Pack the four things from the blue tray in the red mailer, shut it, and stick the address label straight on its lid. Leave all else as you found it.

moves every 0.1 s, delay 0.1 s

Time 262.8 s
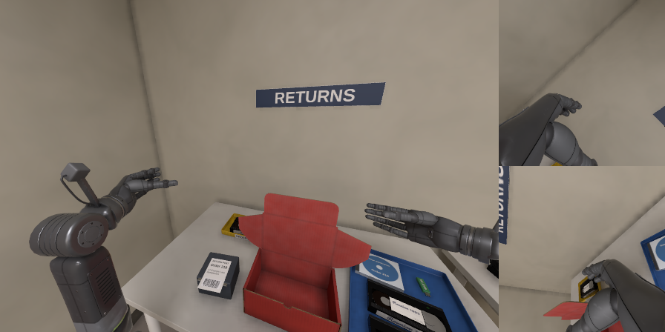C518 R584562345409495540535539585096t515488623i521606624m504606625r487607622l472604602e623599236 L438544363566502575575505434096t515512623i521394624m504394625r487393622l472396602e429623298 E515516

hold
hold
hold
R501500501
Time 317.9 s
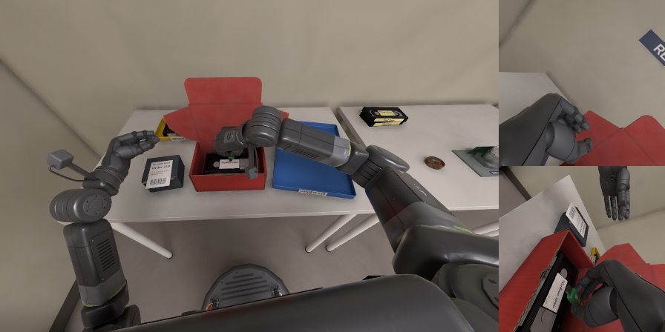C551 R486603350506588547401500513014t515531625i521562625m504559625r488554622l472556609e581583315 L431580343569510572572500431010t515469624i521446626m504443625r488442622l472438610e426631235 E491549

Lt500495500m500505500r500505500l500506500
Lt500495500m500505500r500505500l500506500
Lt500495500m500504500l500505500
R501500500 L500499499t500495500
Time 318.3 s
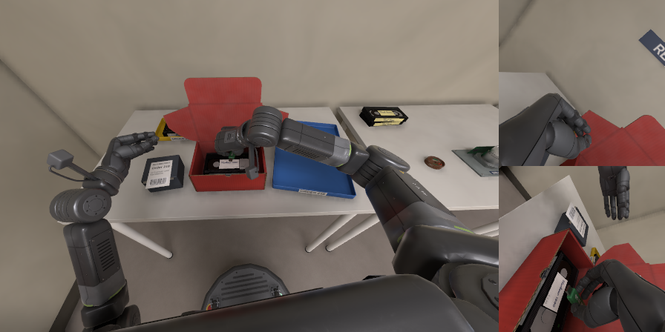C551 R486603350506588547401500513014t515531625i521562625m504559625r488554622l472556609e581583315 L431580343569510572572500431000t515463624i521450626m504448626r488448622l472445610e426631235 E491549

Lt500495500
Lt500496499i500502499m500501499
Lt502485495i499508497m500504498
Lt502479491i499512495m500506497
Lt502486494i499509496m500503498
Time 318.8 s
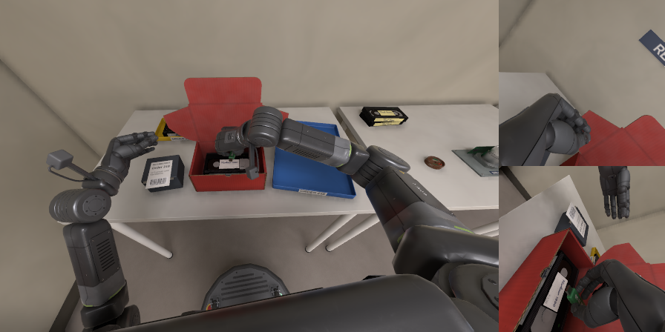C551 R486603350506588547401500513014t515531625i521562625m504559625r488554622l472556609e581583315 L431580343569510572572500431000t515459624i521449626m504450625r488449622l472447610e426631235 E491549

R501503500 Lt501496499i500504499m500501500
R501511500 Lt501500499i500502499m500499500
R501519499
R500522499
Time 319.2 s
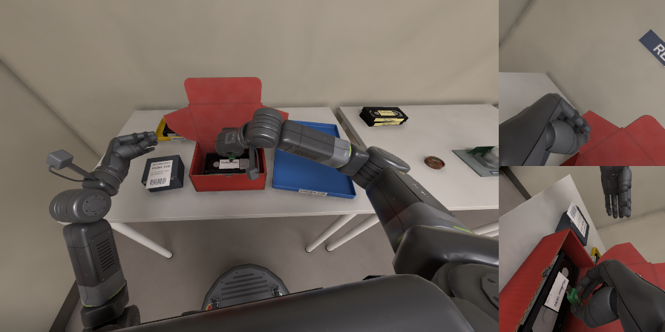C551 R487605350506588547401500513014t515531625i521562625m504559625r488554622l472556609e581584315 L431580343569510572572500431000t515458624i521449626m504451625r488449622l472447610e426631235 E491549

R500521499
R500516499e502505497 Lt501496499
R501511500
R501509500 Li500499500
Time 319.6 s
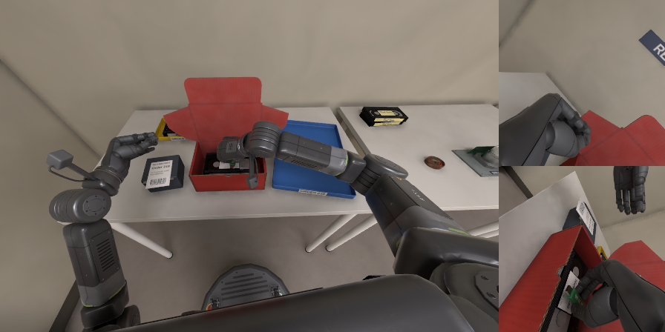C551 R487614350506588547401500513014t515531625i521562625m504559625r488554622l472556609e582587313 L431580343569510572572500431000t514461624i521452625m504450624r488449622l472447610e426631235 E491549

R500507500t501505499i500497499m500498499 Lt501496499
R500504499t500501500i500499500m500499500
Rt500499500i500501500m500501500r500501500l500501500
R500499499t500499500i500501500m500502500r500502500l500502500
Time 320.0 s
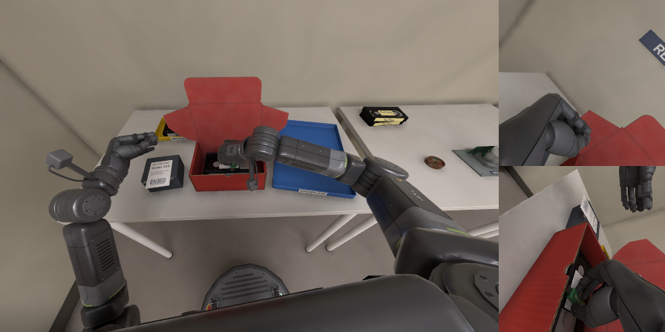C551 R487617350506588547401500513015t516531625i521562626m504559625r488554622l472556609e583588312 L431580343569510572572500431000t514461624i521452625m504450624r488449622l472447610e426631235 E491549

Rt500498500i500502500m500503500r500503500l500503500
Rt500497500i500503500m500503500r500503500l500503500
Rt500494500i500507500m500509500r500509500l501508500 Li501498500
Rt500491500i500510500m500512500r500513500l500516500
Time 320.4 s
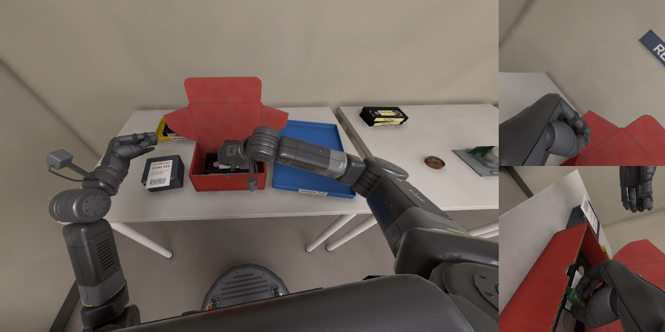C551 R487617350506588547401500513021t515528625i521566626m504562625r488558622l472560609e583588312 L431580343569510572572500431000t514461624i521452625m504450624r488449622l472447610e426631235 E491549

Ri500507500 Lt500497498
Rr500510500l500510500
hold
Lt501497499
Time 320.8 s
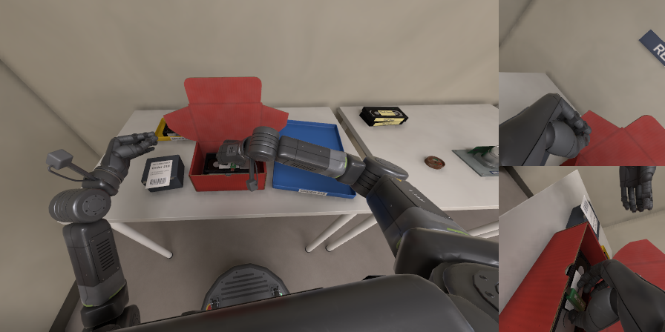C551 R487617350506588547401500513038t515520625i521574626m504573626r488571622l472575610e583588312 L431580343569510572572500431000t514461623i522452625m504450624r488449622l472447610e426631235 E491549

hold
hold
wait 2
R501487500499502501500 L504498500e500499500
R503473500498504502500 L508498502e499499500
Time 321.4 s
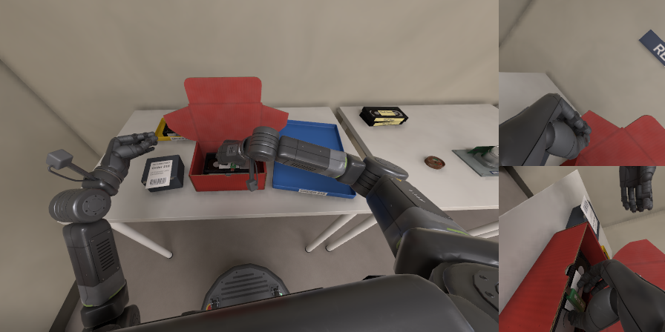C551 R487615350506588547401499514039t515520625i521574626m504574626r488574622l472576610e583588312 L431580343569510572572500431000t514461623i522452625m504450624r488449622l472447610e426631235 E491549

R504457501497507505500 L511498502e498499501
R504449501495509507500t500499500i500501500m500501500r500501500l500501500 L512499502e498500501
R503444502493511509500t500493500i500507500m500507500r500507500l500507500 L512499502t501496499e499500502
R502445502492512510500t500488500i500512500m500512500r500512500l500512499 L513498503e499499503
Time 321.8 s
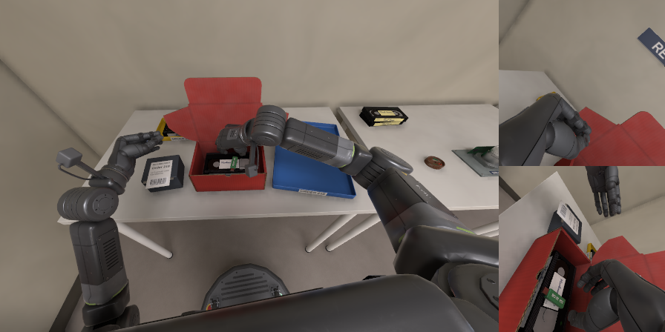C551 R488597350503591541404492525043t515518625i521576626m504576626r488576622l472578610e582581316 L436580344569510572572500431000t514461623i522452625m504450624r488449622l472447610e425631236 E491549

R501448502491513510500t500485500i500515500m500515500r500515500l501511499 L515499504e500499504
R500452502491514510500 L518498505e504500505
R500453503491514511500 L519499505e503500506
R500453502492514511500l500501500 L519499505e500499506
